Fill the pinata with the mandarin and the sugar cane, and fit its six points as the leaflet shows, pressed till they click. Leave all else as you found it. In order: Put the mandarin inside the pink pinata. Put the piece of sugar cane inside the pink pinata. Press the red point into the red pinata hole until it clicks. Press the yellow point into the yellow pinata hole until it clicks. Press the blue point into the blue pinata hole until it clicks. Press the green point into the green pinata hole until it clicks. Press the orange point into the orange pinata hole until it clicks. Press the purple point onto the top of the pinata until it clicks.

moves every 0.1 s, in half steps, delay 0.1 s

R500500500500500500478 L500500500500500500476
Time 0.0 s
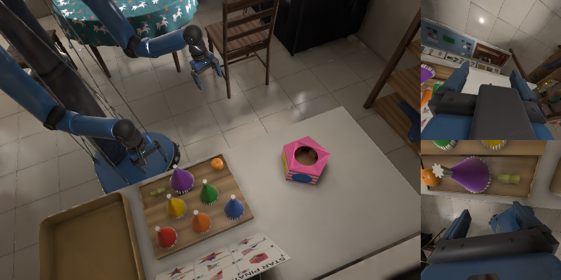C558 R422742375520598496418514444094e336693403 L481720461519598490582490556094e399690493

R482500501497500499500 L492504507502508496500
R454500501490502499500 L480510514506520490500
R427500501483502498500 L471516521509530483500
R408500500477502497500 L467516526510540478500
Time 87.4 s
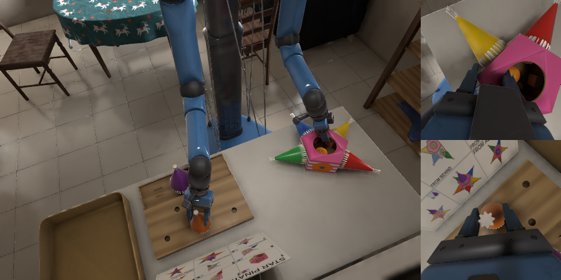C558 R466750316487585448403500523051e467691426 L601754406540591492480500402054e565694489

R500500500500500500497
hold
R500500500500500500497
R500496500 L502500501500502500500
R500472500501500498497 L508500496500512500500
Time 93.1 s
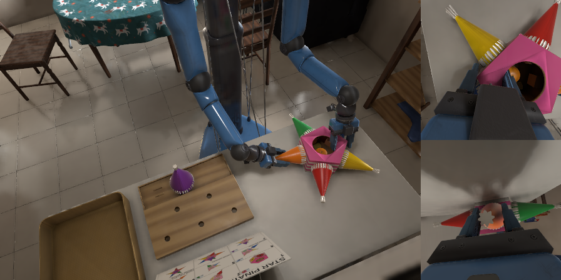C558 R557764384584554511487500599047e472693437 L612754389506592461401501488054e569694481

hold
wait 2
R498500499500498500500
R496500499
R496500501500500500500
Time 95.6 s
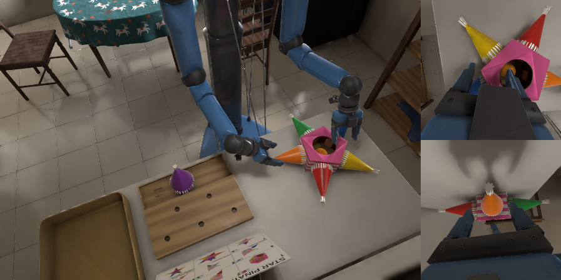C558 R546749382576564510480509597080e466694446 L612740391509591460401504486070e567694483

R396426482471482537500 L526466580497482482500
R391430481472482541500 L528480587497480482500
R387438479471480543500 L527490585499482485500
R383444478473480544500 L525494578499486485500
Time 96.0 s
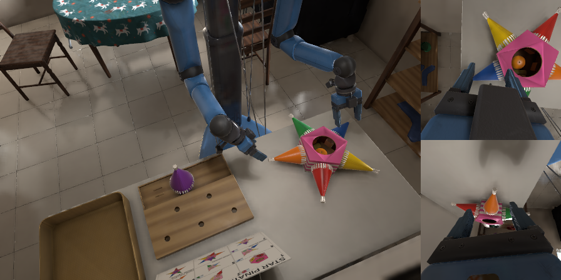C558 R524733378555584502463522590080e464694452 L617732407524589461405515474070e559694496

R379452477473482544500 L520492566499492489500
R377456476475482544500 L513490549
R373462475476482547500 L508494526500498500500
R370466474476484547500
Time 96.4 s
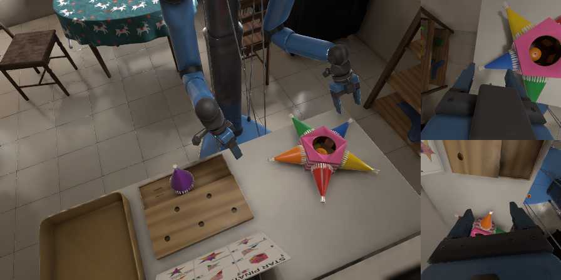C558 R497721374527596488444525579080e464694453 L621730421533586462408521468070e551691504

R365474474476484547500
R365482474478486547500
R365496476480488546500
R370512478484490543500
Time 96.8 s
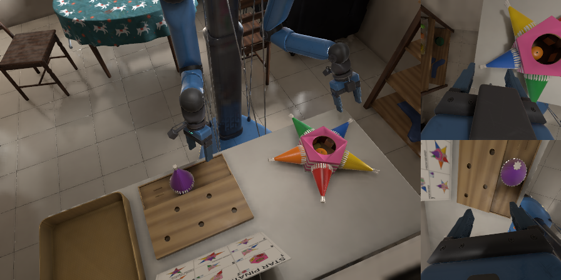C558 R469715368496596472428517568080e464694455 L622730422533586462408521467070e550691504

R392532481488492536500
R421544484491494528500
R453546491493494521500 L500500500
R478538495495496515500
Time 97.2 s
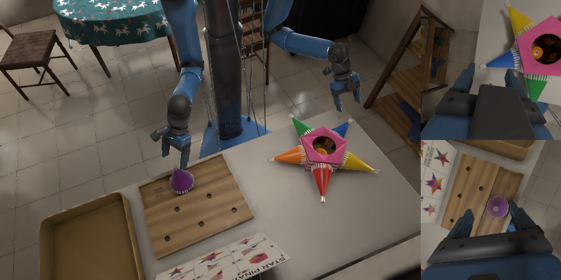C558 R445721363474589462422504562080e465694461 L622730422533586462408521467070e550691504

R494524500
R500508500
hold
hold
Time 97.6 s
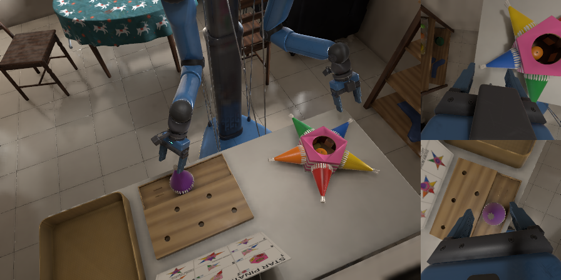C558 R443726363469586460421500561080e466693464 L622730423533586462408521467070e550691504

R503526499
R505554497497500501500
R504572499
R504578501
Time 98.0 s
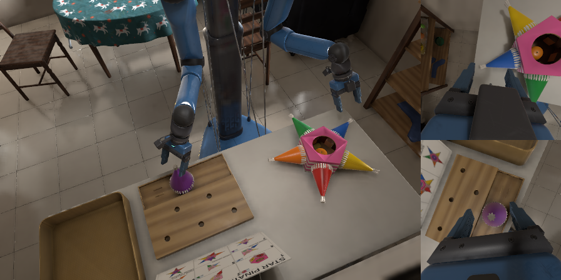C558 R443734362468585459421500561080e465693466 L622730422533586462408521467070e550691504

R502570501
R500556500
R500540500
R500528500
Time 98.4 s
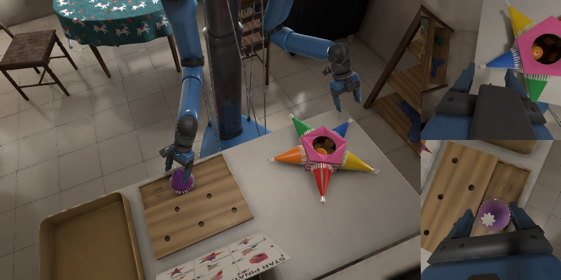C558 R443748362468585459421500561080e465693466 L622730422533586462408521467070e550691504

R500514500
R500504500
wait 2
R500500500500500500497
hold
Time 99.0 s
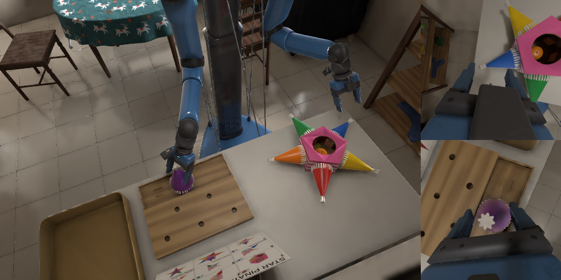C558 R443751362468585459421500561080e465693466 L622730422533586462408521467070e550691504

hold
R500498500500500500497
hold
R500500500500500500497
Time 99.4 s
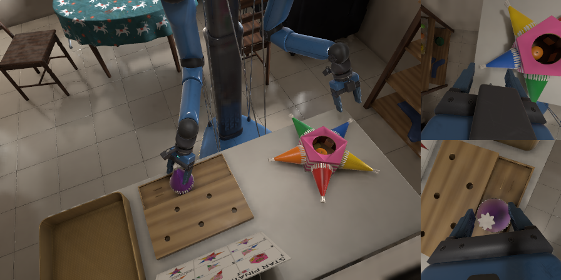C558 R443751362468585459421500561074e465693466 L622730422533586462408521467070e550691504

hold
R500500500500500500497
hold
R499500502500500500497
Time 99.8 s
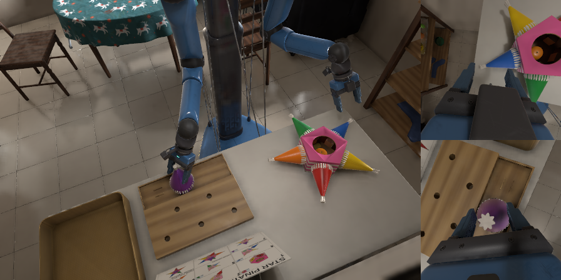C558 R443751362468585459421500561068e465693466 L622730422533586462408521467070e550691504

hold
R500498500500500500497
hold
R500500500500500500497
